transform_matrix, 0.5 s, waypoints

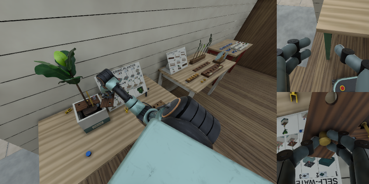R 577 -377 1071, 33 -18 -93, 48 87 0, 10, tips 0 -13 145, 12 15 146, -12 13 146. L 308 244 954, 77 -6 -63, -17 -98 -11, 42, tips 0 30 146, 12 -29 147, -12 -29 146. Base. Head -56 43. Camera 99 -66 1601, 41 -60 -69, -83 -56 0
right matrix: -0.811 0.484 0.328 0.577 0.450 0.875 -0.180 -0.377 -0.374 0.002 -0.927 1.071; gripper: 0.010; thumb: 0.000 -0.013 0.145; index: 0.012 0.015 0.146; middle: -0.012 0.013 0.146
left matrix: 0.610 -0.168 0.774 0.308 -0.189 -0.980 -0.064 0.244 0.770 -0.107 -0.630 0.954; gripper: 0.042; thumb: 0.000 0.030 0.146; index: 0.012 -0.029 0.147; middle: -0.012 -0.029 0.146
base: 0.000 0.000 0.000
head: -0.971 0.758

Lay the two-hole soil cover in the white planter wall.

right matrix: -0.811 0.484 0.329 0.576 0.450 0.875 -0.179 -0.378 -0.374 0.003 -0.927 1.072; gripper: 0.000; thumb: 0.000 0.008 0.135; index: 0.012 -0.003 0.138; middle: -0.012 -0.005 0.137
left matrix: 0.609 -0.168 0.775 0.308 -0.190 -0.980 -0.062 0.243 0.770 -0.109 -0.629 0.954; index: 0.012 -0.030 0.147
base: 0.019 0.036 -0.037
